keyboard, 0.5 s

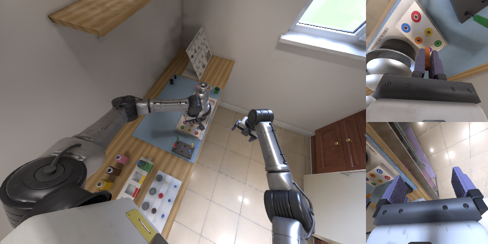R 335 632 266, 0 100 0, 77 0 -64, 94. L 54 678 364, -3 100 -1, -96 -3 -26, 12. Base. Camera 1662, 0 88 47, 100 0 0

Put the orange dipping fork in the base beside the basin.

L> d12 f2 w33 q5 x11
